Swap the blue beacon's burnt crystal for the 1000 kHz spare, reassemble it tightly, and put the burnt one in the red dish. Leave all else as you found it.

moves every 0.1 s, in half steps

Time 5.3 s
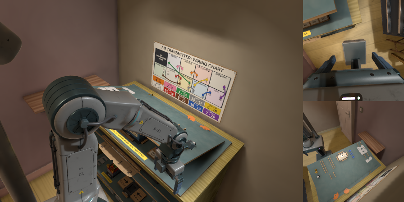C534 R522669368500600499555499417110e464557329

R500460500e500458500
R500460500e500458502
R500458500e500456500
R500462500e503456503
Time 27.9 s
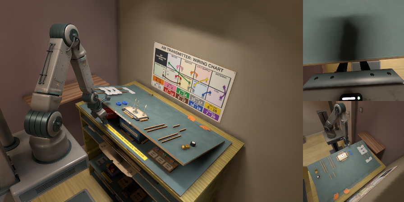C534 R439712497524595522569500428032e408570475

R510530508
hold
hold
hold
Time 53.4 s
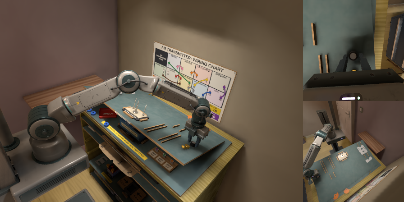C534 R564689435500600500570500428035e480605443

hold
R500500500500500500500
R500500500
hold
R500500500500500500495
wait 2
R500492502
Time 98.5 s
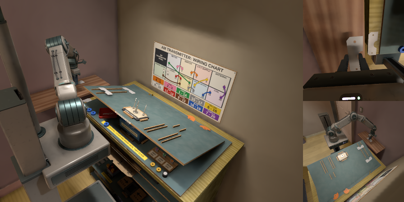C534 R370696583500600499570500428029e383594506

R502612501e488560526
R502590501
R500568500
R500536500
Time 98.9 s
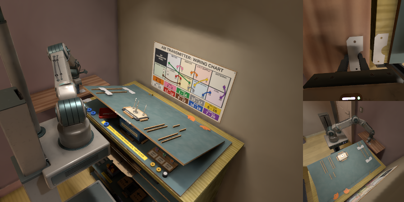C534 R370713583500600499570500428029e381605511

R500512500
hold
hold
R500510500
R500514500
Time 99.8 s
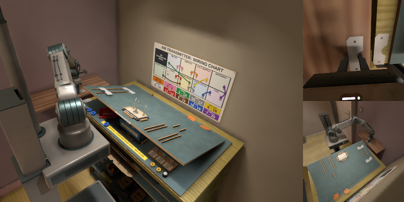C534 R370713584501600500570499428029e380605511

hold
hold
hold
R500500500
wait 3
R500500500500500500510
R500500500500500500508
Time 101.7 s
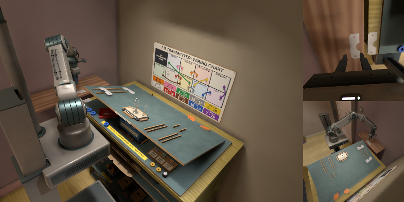C534 R370686583500600500570500428037e383590504

R501362498
R505400497
R520452491497512497500
R542488480495528495500
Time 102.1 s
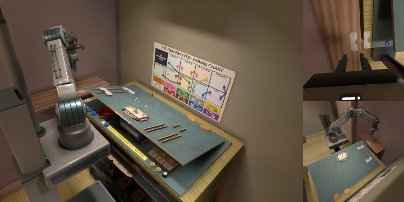C534 R372664583501600500568499426037e386581499

R577512461490552494500
R608518446486572493500e515474484
R636520431480590494500e523474486
R648524422479602497500
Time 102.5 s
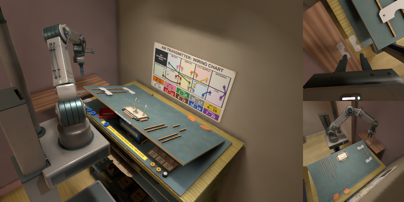C534 R392667572502599490526489404037e389576496

R654526421477606499500
R652528421476604504500
R637528429479596505500
R619528439483584508500
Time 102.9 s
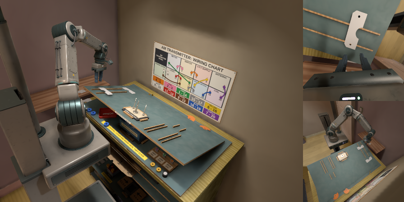C534 R422673556488597477456474414037e401573497

R588526455487562507500
R561524469491542506500
R527524483497522503500
R506522490e496510507
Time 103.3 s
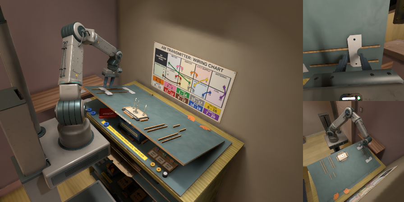C534 R436678549476594477431467435037e409574500

Re489508505
R496506499500498498500
hold
R500500500
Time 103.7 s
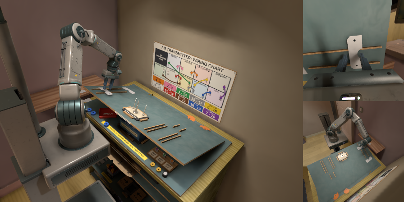C534 R435680548477595477431468435037e407575500

R500500500
R497508497
R497518495
R495518495
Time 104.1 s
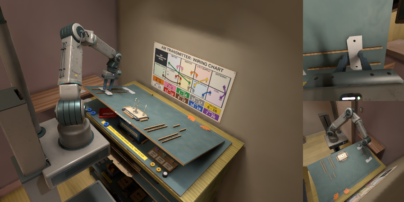C534 R435682548477595477431468435037e407576501

R497514497
hold
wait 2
R500500500
R500502500
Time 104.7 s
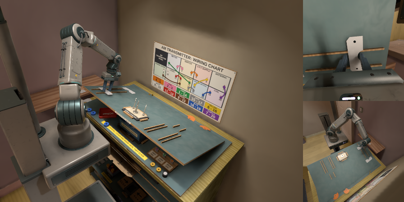C534 R434684547477595477431468435037e407576501

R500504498
R500504498
hold
hold
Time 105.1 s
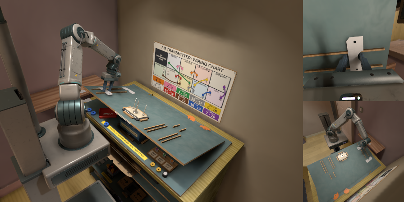C534 R434684547477595477431468435037e407577501

R500500500
hold
hold
R500500500500498500487
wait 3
R500500498500500500494
hold
hold
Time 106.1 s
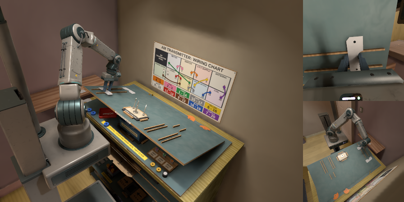C534 R434684547477595477432468435029e407577501

R500500500
hold
R500496502
R502490501
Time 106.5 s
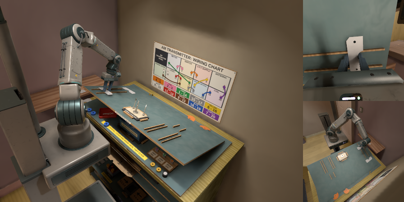C534 R434684547477595477432468435029e407577501

R507474504
R511458510
R505454519502494500500
R487466530503482497500
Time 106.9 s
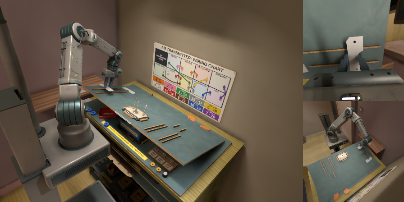C534 R436677549477595477432468434029e408574500

R463476552507460494500
R442482577511438493500
R425484602515418492500
R413486617519404493500
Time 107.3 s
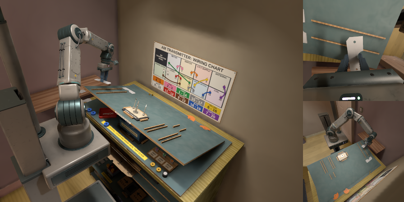C534 R425673564491597477463475410029e403579502

R403488630524396496500
R400488633525394500500
R405490627524398505500
R412492615520408508500
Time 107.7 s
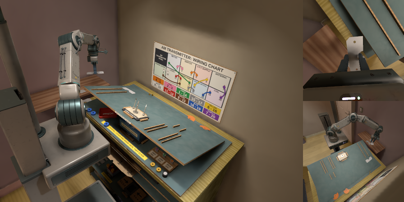C534 R405670591503600491534490407029e399591510

R429494593516426508500
R450498567512448507500
R472514539507468504500
R490544517503486503500
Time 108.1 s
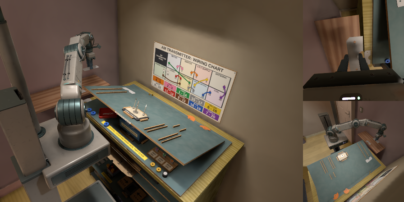C534 R394671606501600500569499427029e400607518

R497582505
R500622500
R500638500
R500638500e489564513
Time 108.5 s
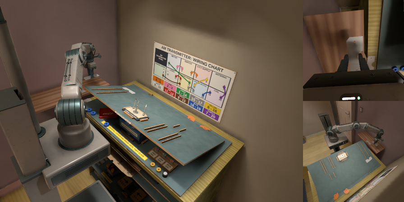C534 R394693606500600500570500429029e399615520

R500614500
R500588500
R500552502
R502524500
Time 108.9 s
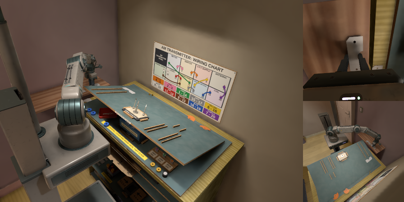C534 R394712606500600500570500429029e398626522

hold
hold
hold
R500500500
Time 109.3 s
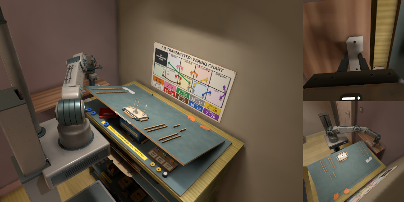C534 R394713606500600500570500428029e398626522

R500504500
R500508500
R500510500
R500500500
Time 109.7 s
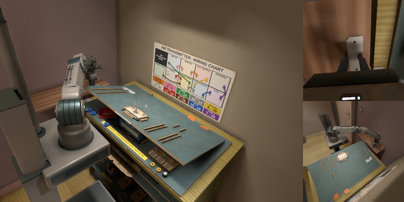C534 R394713606500600500570500428029e399627522

hold
hold
hold
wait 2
R500500500500500500510
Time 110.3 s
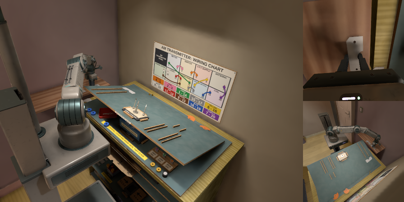C534 R394713606500600500570500429029e399627522

R500500500500500500508
hold
hold
hold
hold
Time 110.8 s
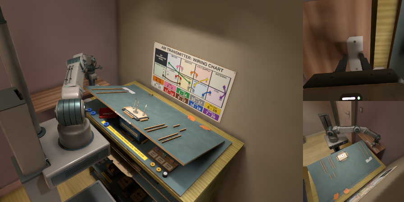C534 R394713606500600500570500429037e399627522

R500470500
R500438500500500500514
R500400500
R501382496
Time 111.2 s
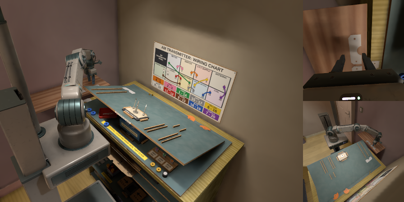C534 R394699606500600500570500428051e398620521

R501364498
R501360498
R502382500
R504416499500502500500
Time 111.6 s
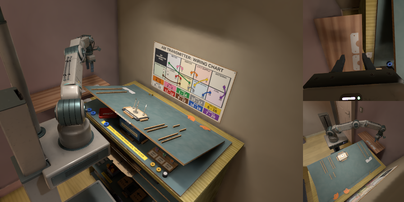C534 R394673606500600500570500428051e400609518

R519462493498510499500
R540494486495520497500
R577520478493536496500
R606528471488552495500
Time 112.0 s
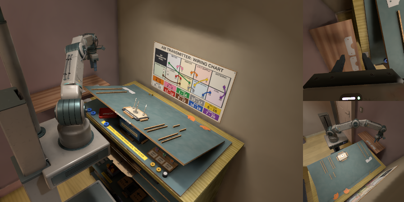C534 R405673603502600497555496417051e402604517

R636538460485566495500
R654542455483576496500
R667548450481584498500
R671550449480586501500e585534513
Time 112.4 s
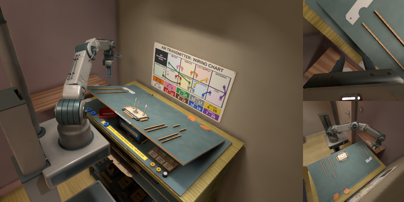C534 R436681593499599484503484401051e415604518

R669552450480584503500
R657552453482580504500
R642550458485572508500
R619546466488562509500
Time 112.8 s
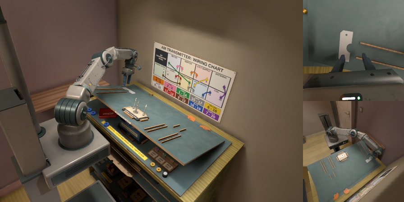C534 R467692584483596477452471417051e436615520

R586542473491544506500
R556536483495530503500
R524528490
R506524492
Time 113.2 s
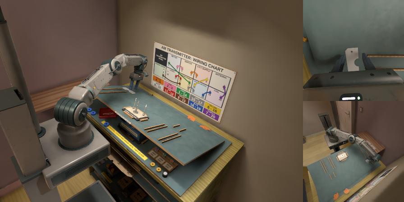C534 R478699580477594477439467428051e449625519

R497514497500500500500
hold
hold
hold
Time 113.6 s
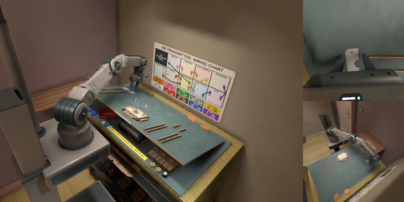C534 R477700580477594477439467428051e448625519

R499510502
R499520504500502500500
R499522502
R498514500
